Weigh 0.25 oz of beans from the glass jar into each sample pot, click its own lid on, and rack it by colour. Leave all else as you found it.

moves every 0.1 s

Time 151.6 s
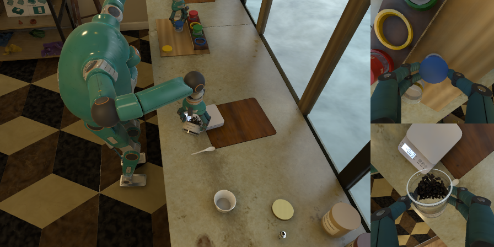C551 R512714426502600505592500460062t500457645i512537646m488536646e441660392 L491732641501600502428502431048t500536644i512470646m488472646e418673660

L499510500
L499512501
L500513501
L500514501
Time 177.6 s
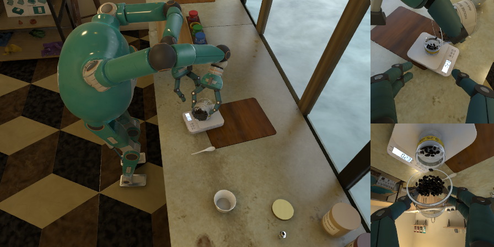C551 R522715447471574439591502459062t500457645i512537646m488536646e482645441 L508720474543579455428500431078t500548646i512454646m488453646e485677575

R501501501501500500500
hold
hold
hold
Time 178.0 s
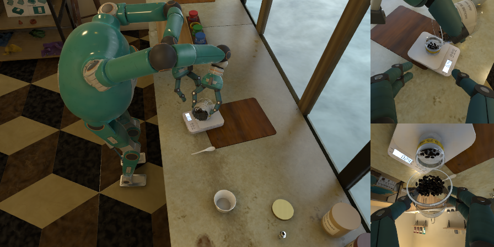C551 R522715448471574439591502459062t500457645i512537646m488536646e482645441 L509720475543579455428500431078t500548646i512454646m488453646e485677575

hold
hold
hold
R503498504490500505500
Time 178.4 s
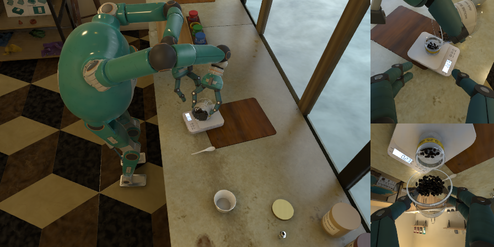C551 R522715448470573438591502459062t500457645i512537646m488536646e482645441 L509720475543579455428500431078t500548646i512454646m488453646e485677575

R504496507483500509500
R501499503495500502500
R497502495512500494500
R495501492513500493500
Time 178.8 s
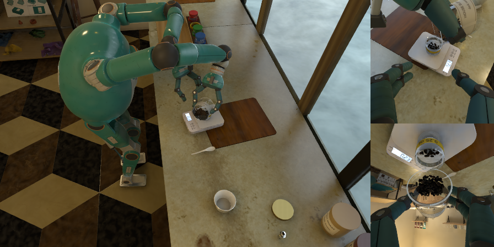C551 R523715448470572438591502459062t500457645i512537646m488536646e484646444 L509720475543579455428500431078t500548646i512454646m488453646e485677575

R497501496506500497500
hold
hold
hold
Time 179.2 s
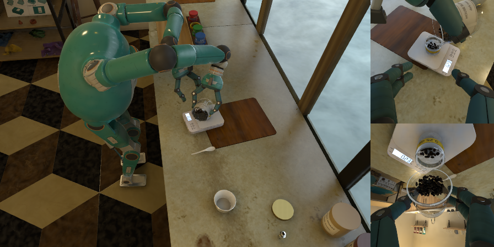C551 R522715448471574439591502459062t500457645i512537646m488536646e482645440 L509720475542579455428500431078t500548646i512454646m488453646e485677575

hold
R500499500
R501499501498500501500
R503498505488500506500
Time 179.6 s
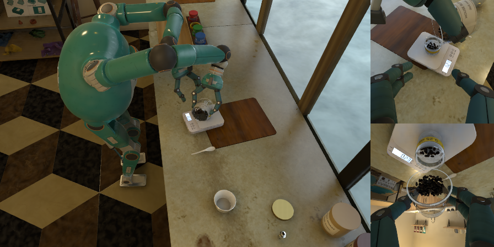C551 R523715448470572437591502459062t500457645i512537646m488536646e483646441 L509720475543579455428500431078t500548646i512454646m488453646e485677575

R505497509480500510500
R502499504494500503500e506502516
R496501494514500493500
R494500491516500492500
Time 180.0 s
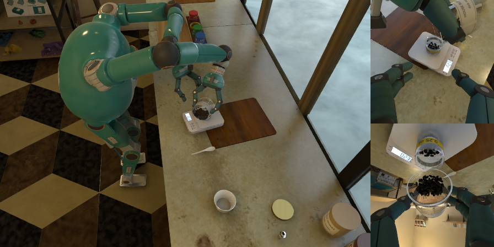C551 R523714448470572437591502458062t500457645i512537646m488536646e484646445 L509720475543579455428500431078t500548646i512454646m488453646e485677575

R497501496508500496500
hold
hold
hold
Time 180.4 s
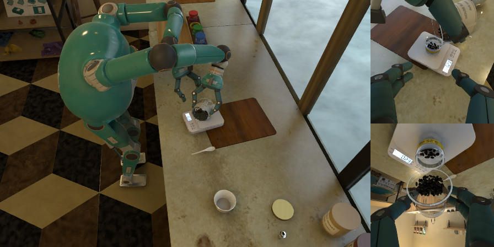C551 R523715448471574440591502459062t500457645i512537646m488536646e482645441 L509720475542579455428499431078t500548646i512454646m488453646e485678575

hold
R499499499
hold
hold
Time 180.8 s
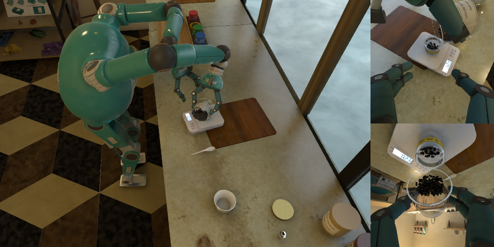C551 R522715448471574440591502459062t500457645i512537646m488536646e482645441 L509720475543579455428500431078t500548646i512454646m488453646e485677575

R504498506486500507500
R506496510477500511500
R502500505494499503500
R496502494516500492500
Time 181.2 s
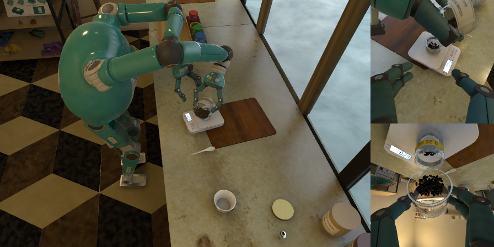C551 R524714450468565431591502459062t500457645i512537646m488536646e487648450 L510720476542579455428499431078t500548646i512454646m488453646e485678575

R494501491517500491500
hold
R500501501501500500500
hold
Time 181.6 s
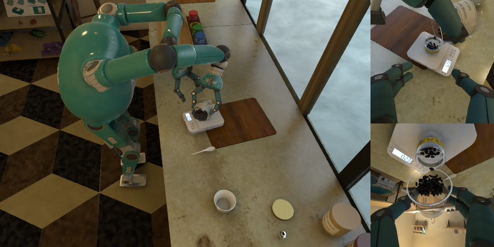C551 R522715448471574439591502459062t500457645i512537646m488536646e482645441 L509720475542579455428500431078t500548646i512454646m488453646e485677575

hold
hold
hold
hold
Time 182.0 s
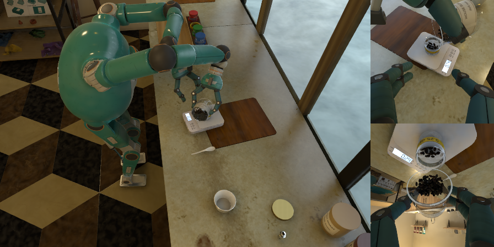C551 R522715448471574439591502459062t500457645i512537646m488536646e482645441 L509720475543579455428500431078t500548646i512454646m488453646e485677575

R504498507486500507500
R506496510477500512500
R502499504494500503500e505503513
R496501493517500491500e482483469
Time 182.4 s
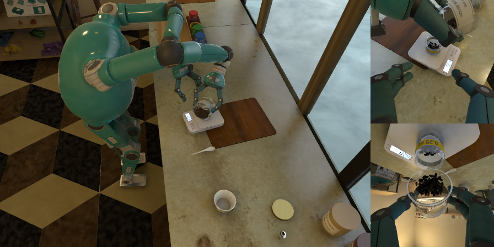C551 R524714450467565431591502459062t500457645i512537646m488536646e487649450 L510720475543579455428499431078t500548646i512454646m488453646e485678575

R494501491518500491500e481485466
R496502496
hold
R502500502500500500500
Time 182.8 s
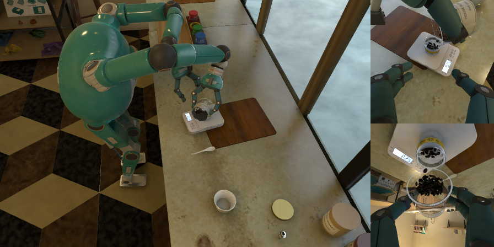C551 R522715448471574439591502459062t500457645i512537646m488536646e482645441 L509720475542579455428500431078t500548646i512454646m488453646e485677575

hold
hold
hold
hold
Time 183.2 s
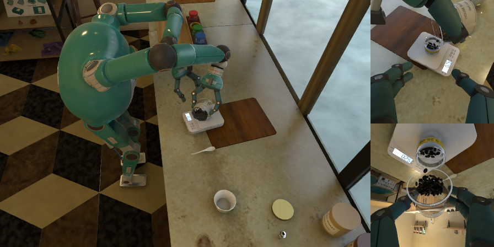C551 R522715448471574439591502459062t500457645i512537646m488536646e482645441 L509720475543579455428500431078t500548646i512454646m488453646e485677575

R500500499503500498500
R498500497507500496500
R496499494511500495500
R496500493513500494500
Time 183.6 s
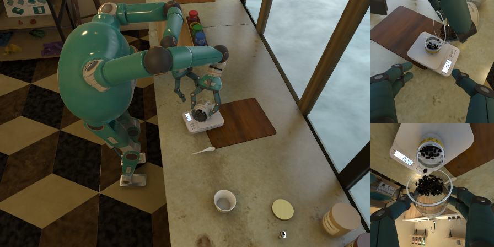C551 R522715446476582449591502459062t500457645i512537646m488536646e479644435 L509720475543579455428500431078t500548646i512454646m488453646e485677575

R496501493515500493500
R496501493516500492500
R496501493516500492500
R496501494517500492500
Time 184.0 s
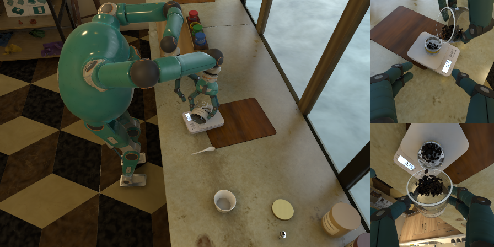C551 R520716444486594470591501460062t500457645i512537646m488536646e470644420 L509720475543579455428500431078t500548646i512454646m488453646e485677575

R497501495517500492500
R497501494516500492500 L500498499
R494499487516500492500 L503490496501500501500
R490497479515500493500 L508483491503500502500
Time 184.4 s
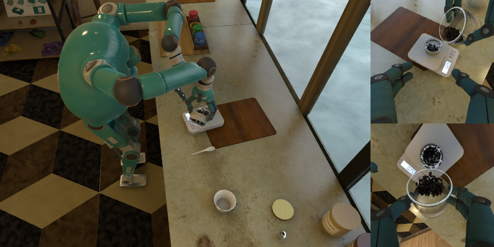C551 R519717440497600494591500460062t500457645i512537646m488536646e458650405 L510717474542580456428500431078t500548646i512454646m488453646e485676574

R486496473511500495500 L517485482506500505500
R485495470506500497500 L524491473508500507500
R487495474503500498500 L526498472508500507500
R491495481502500499500 L523504476507500506500
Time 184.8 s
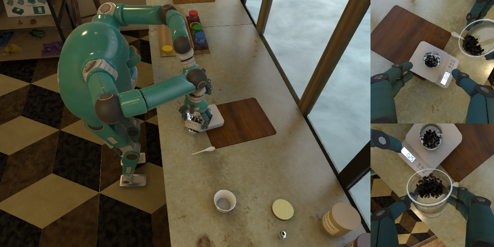C551 R513715428502600504592500460062t500457645i512537646m488536646e444658394 L520715463533588465428500431078t500548646i512454646m488453646e481673557

R493496486 L521507480506500505500
R496497492 L515512485504500504500
L510517491502499502500
L506513496501499501500
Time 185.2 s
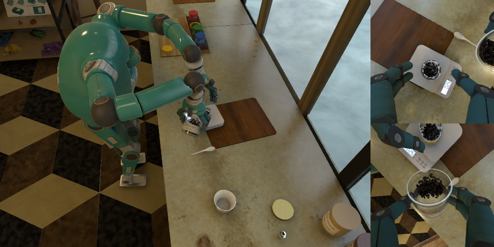C551 R512714425502600504592500460062t500457645i512537646m488536646e441660392 L525720457528591470428500431078t500548646i512454646m488453646e475676541

hold
hold
hold
hold
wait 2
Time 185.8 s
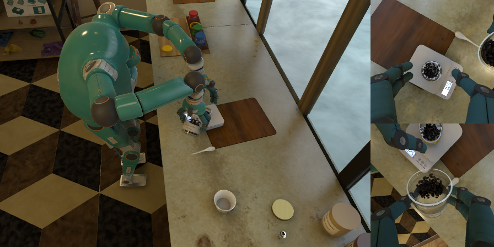C551 R512714425502600504592500460062t500457645i512537646m488536646e441660392 L525721457528591470428500431078t500548646i512454646m488453646e474676540

R501500501
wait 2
R500500500
hold
L501502500t500494500i500506500m500506500
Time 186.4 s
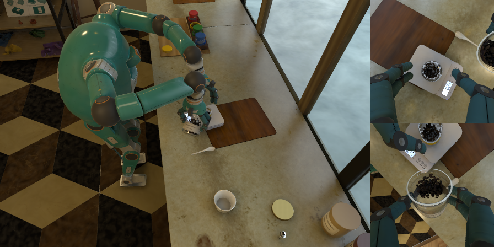C551 R512714426502600504592500460062t500457645i512537646m488536646e441659392 L525721457528591470428500431078t500548646i512454646m488453646e474676540

L502511501t500488500i500512500m500513500
L502519501t500488500i500512500
L501520501t500489500i500512500m500512500
L500517500t500489500i500512500m500512500
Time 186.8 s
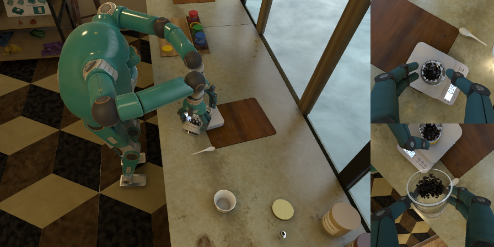C551 R512714426502600504592500460062t500457645i512537646m488536646e441659392 L526728458528591470428500431051t500535646i512467646m488467646e475680541

L500513500t500495500i500504500m500504500
L499509500t500496499i500502500m500503500
Lt500492498i500504499m500505499
L500502500t500489497i500508498m500508498
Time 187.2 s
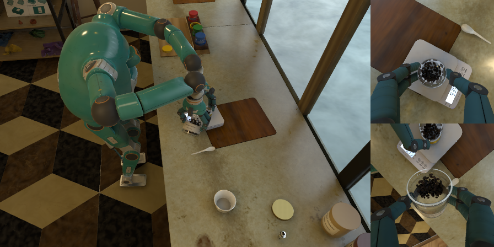C551 R512714426502600504592500460062t500457645i512537646m488536646e441659392 L526731458528591470428500431046t500532645i512469646m488469646e476682542

hold
Lt500489497i500509498m500510498
hold
hold
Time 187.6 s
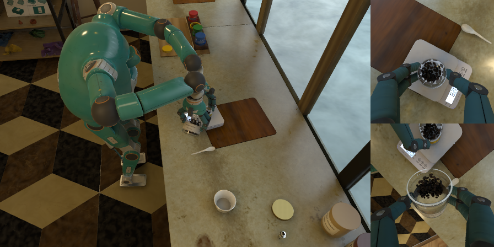C551 R512714426502600504592500460062t500457645i512537646m488536646e441659392 L526731458528591470428500431044t500531645i512470646m488469646e476682542

Lt500489498
hold
hold
R503504499502502498500 L500490504
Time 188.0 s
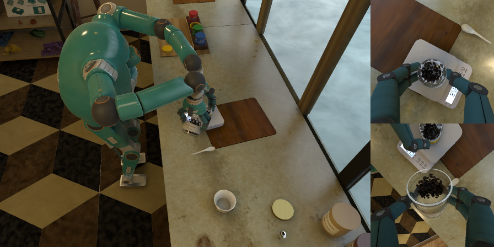C551 R512714426502600504591500459062t500457645i512537646m488536646e441659392 L526731458528591470428500431045t500531645i512470646m488469646e476682542

R507508498504505495500 L499479510500500499500
R510508498507507493500 L496476523500500499500
R512505498508508491500 L493481538
R513502497509510490500 L492488549
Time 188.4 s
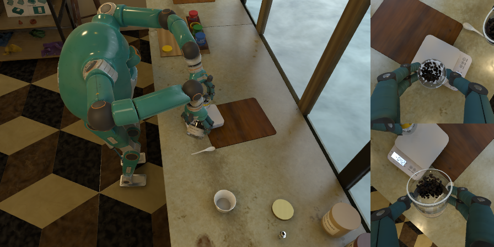C551 R517718425514598514586495449062t500457645i512537646m488536646e438662390 L524722470529591470428501431045t500531645i512470646m488469646e481676554

R514501497510511490500 L491493554e516500560
R515500496510511489500 L491497555
R515500495510511489500 L491499555
R515499496510511489500 L490499556
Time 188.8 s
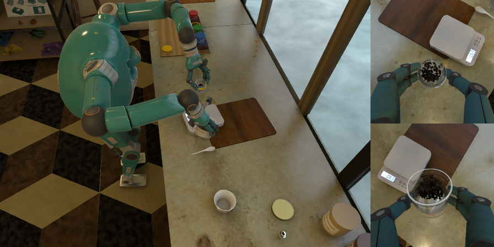C551 R524718423533591525575491434062t500457645i512537646m488536646e433667388 L519721494529591470428501431044t500531645i512470646m488469646e485676580

R515500497510511489500 L490500556
R515500497510511489500 L491501555
R515500497510511489500 L491501555
R515501497510511489500 L490500555
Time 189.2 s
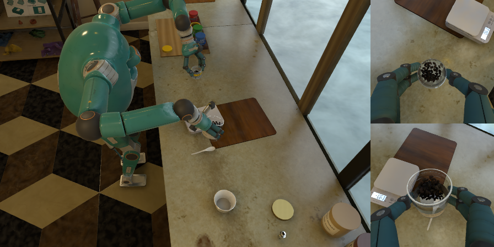C551 R531718422551580530561491422062t500457645i512537646m488536646e428670386 L514721518529591470428500431044t500531645i512470646m488469646e482678604

R515501497510511489500 L490500555
R515503497510511489500 L491500555
R515506497510511489500 L491500555
R514514497510510490500e499498500 L491501555501500500500
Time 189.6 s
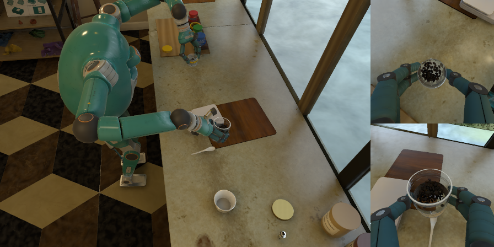C551 R539720420568566531546495411062t500457645i512537646m488536646e425672386 L510721542529591470428500431044t500531645i512470646m488469646e472679626

R514521497509509490500e505494502 L491500555
R510528498506507493500 L491500555
R505531500504504496500 L490502555
R503522500 L490499555e453493535
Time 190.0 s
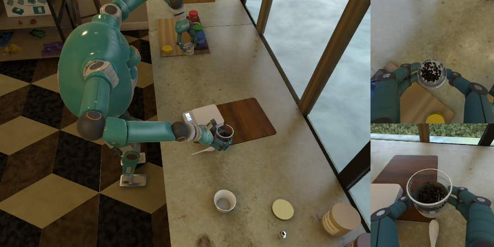C551 R542732420576557530538499407062t500457645i512537646m488536646e429670386 L505721566529591471428500431044t500531645i512470646m488469646e454679645

R501516499 L490499555e450490531
R500508499 L490500555
L491501555
L491500555
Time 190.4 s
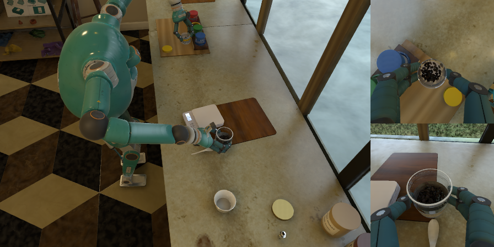C551 R543735420577557530538499407062t500457645i512537646m488536646e431670387 L501721589529591470428500431044t500531645i512470646m488469646e432675656

L491500555
L491500555501500500500
L490500555
L490500555
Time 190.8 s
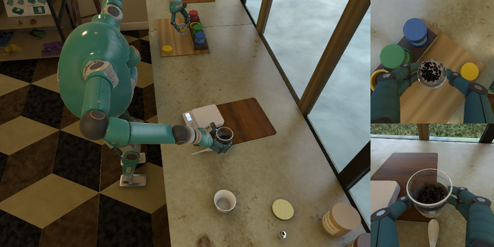C551 R543735420577557530538499407062t500457645i512537646m488536646e431670387 L496721613529591471428500431044t500531645i512470646m488469646e412669659

L490500555
L491501555
L491501555
L490503555
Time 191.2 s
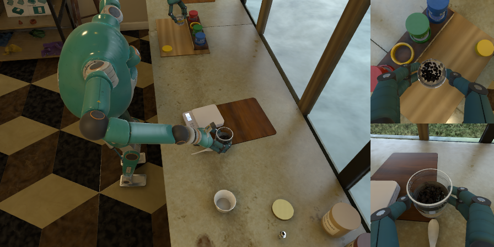C551 R543735420577557530538499407062t500457645i512537646m488536646e431670387 L492721637529591470428500431044t500531645i512470646m488469646e401664658

L490505554
L491511552
L492518547
L494525535
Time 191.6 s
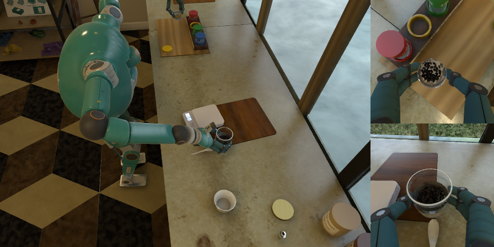C551 R543735420577557530538499407062t500457645i512537646m488536646e431670387 L487727659529591470428500431044t500531645i512470646m488469646e399663657

L496529521
L499525509501500500500
L500517503
L500509500
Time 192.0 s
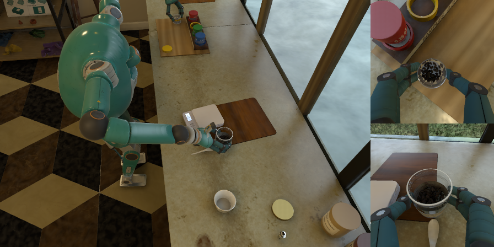C551 R543735420577557530538499407062t500457645i512537646m488536646e431670387 L487736662529591471428501431044t500531645i512470646m488469646e401665658

hold
hold
hold
hold
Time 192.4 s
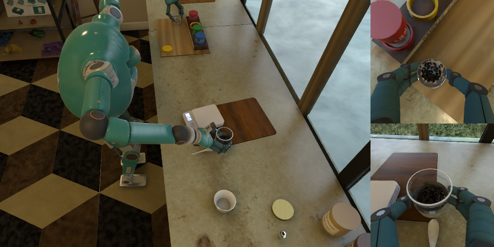C551 R543735420577557530538499407062t500457645i512537646m488536646e431670387 L487736662529591471428501431044t500531645i512470646m488469646e401665658

R500500500t500521497i500483497m500483497 Lt500495499i500504499m500505499
Rt500500501i500499500m500499500 L499501500t500501500i500501500m500501500
Rt500498500i500501500m500501500 L499500500t500502500i500499500m500498500
R499499500t500498500i500502500m500502500 L500498500t500503500i500497500m500497500
R494495498t500497500i500503500m500503500 L500493499t500503500i500496500m500496500
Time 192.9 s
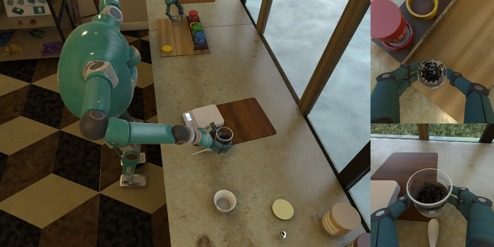C551 R542735420576557530538499407068t500454645i512539646m488538646e430670387 L487736663529591471428501431048t500533645i512468646m488468646e401665658

R487490495t500493500i500510500m500510500 L500487500t500508500i500492500m500492500
R479483491t500484500i500518500m500518500 L499483500t500515500i500485500m500485500
R473478490t500487500i500518500m500518500 L499482498t500519500i500481500m500481500
R473473490t500493500i500512500 L498481489501500501500
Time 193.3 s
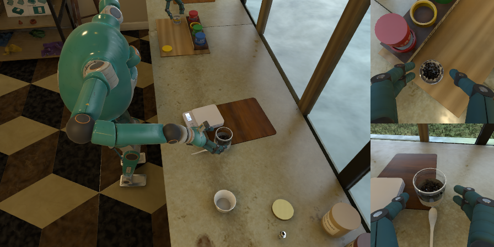C551 R534728416577557530538499407095t500441646i512554647m488553647e418672385 L486729662529591471428501431075t500547646i512455647m488454647e399663657

R476471491499500500500 L497482477503500503500i500491500
R482474493 L495486463504500504500m500497500e492497498
R488480495 L493492452505500505500
R494489498 L492496447506500505500
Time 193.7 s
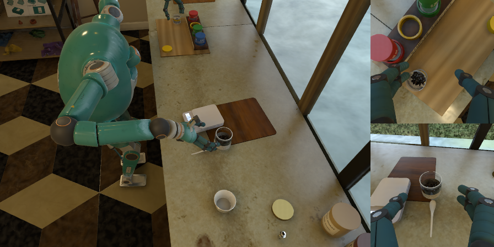C551 R526717413576557530538498407101t500441646i512559647m488559647e406676385 L484724647524594476428501431091t500555645i512446647m488446646e396662656

R498496499 L491498447507500506500
L491499446506500506500
L491500445506500506500
L491500445506500506500
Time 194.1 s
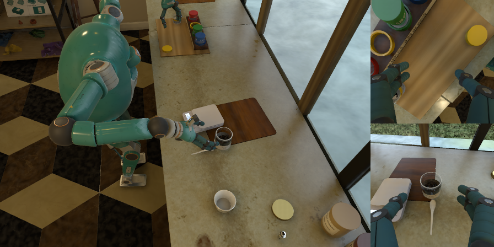C551 R525716413576557530538498407101t500440646i512559647m488559647e405676385 L480723624515598487428502431091t500555645i512446647m488446646e401663657

L491500446505500505500
L491502446505499505500
L492503447506499506500e559521497
L493506451505500506500
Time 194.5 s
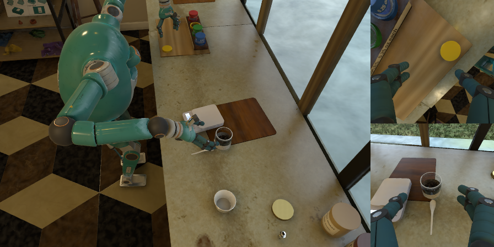C551 R525716413576557530538498407101t500440646i512559647m488559647e405676385 L476724601507600496428503431091t500555645i512446647m488446646e422672658

L493508458504500505500
L494513469503499504500
L497514481
L499509491500500501500
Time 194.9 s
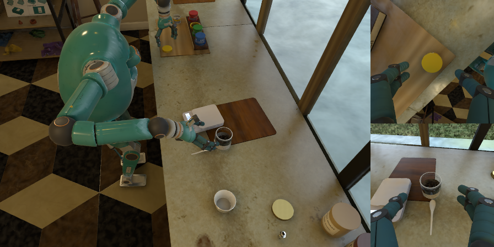C551 R525716413576557530538498407101t500440646i512559647m488559647e406675385 L474729587502600501428503431091t500555645i512446647m488446646e440678653

L499504498
L500500500500500500500
L500500500
L500502501t500493500i500504500m500505500
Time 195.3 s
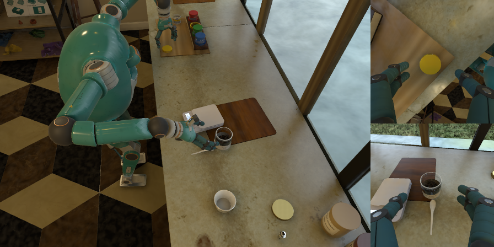C551 R525716413576557530538498407101t500440646i512559647m488559647e405676385 L474729587502600501428502431091t500555645i512446647m488446646e441679653

L501511503t500486500i500512500m500513500
L501519505i500512500
L501522504t500492500i500512500m500512500
L500520502i500512500m500512500
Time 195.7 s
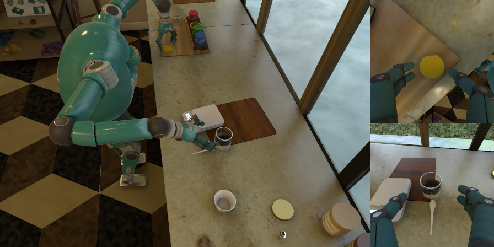C551 R525716413576557530538498407101t500440646i512559647m488559647e405676385 L475736588501600501428502431067t500542645i512458647m488458646e440682654

L500515500t500498500i500512500m500512500
L500511500t500495500i500512500m500512500
L500506500t500489500i500505500m500505500
Lt500496500i500501500m500505500
